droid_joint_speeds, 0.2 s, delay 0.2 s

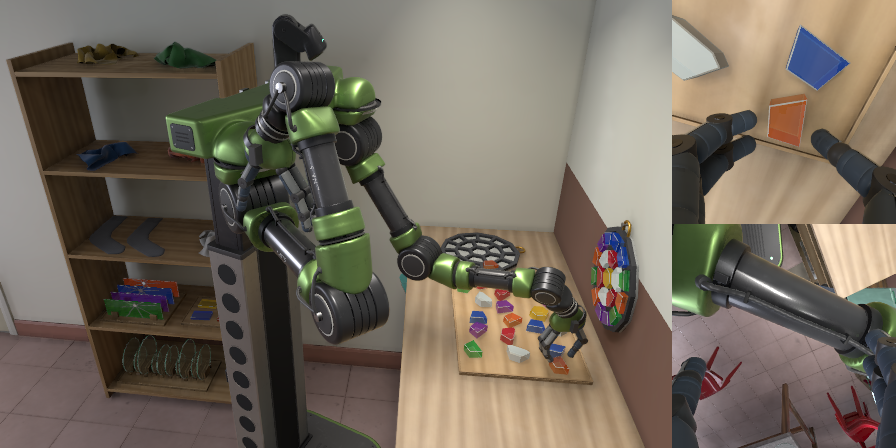R joints 29 79 129 20 115 -14, 232 -345 1446, 0 0 -100, 100 0 0, 126, tips 0 -75 146, 12 74 147, -12 74 147. L joints -1 28 72 -24 -67 -141, 692 254 864, 0 0 -100, 82 58 0, 44, tips 0 31 145, 12 -30 147, -12 -30 147. Torso joints 644. Base. Camera 754 -1014 1855, -45 76 -46, 87 50 -2

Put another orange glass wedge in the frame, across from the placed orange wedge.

[0.00, 0.00, 0.00, 0.00, 0.00, 0.00, 0.00, 0.000, 0.000, 0.000, 0.000, 0.000, 0.000, 0.000, 0.000, 0.000, 0.01, 0.00, -0.22, -0.04, 0.21, 0.09, 0.65, 0.000, 0.000, 0.000, 0.000, 0.000, 0.000, 0.000, 0.000, 0.000, 0.000, 0.000, 0.000, 0.00]
